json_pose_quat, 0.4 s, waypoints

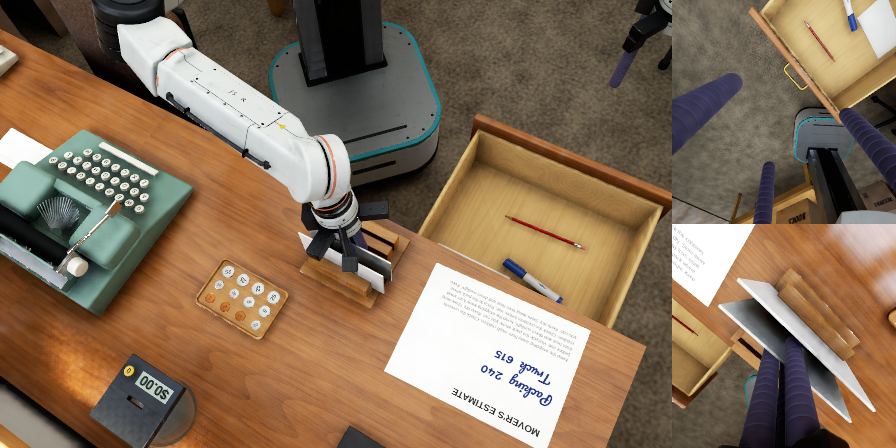R 757 -147 256, 12 12 -99, 71 -70 0, 9. L 637 380 392, 0 0 -100, 28 -96 0, 116. Camera 1134 -178 1184, -42 1 -91, 24 97 -10
{"right": {"position": [0.757, -0.147, 0.256], "rotation": [0.033, -0.920, -0.383, -0.080], "gripper": 0.009}, "left": {"position": [0.637, 0.380, 0.392], "rotation": [0.000, -0.990, -0.139, 0.000], "gripper": 0.116}}

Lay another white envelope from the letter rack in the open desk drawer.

{"right": {"position": [0.757, -0.147, 0.300], "gripper": 0.000}}
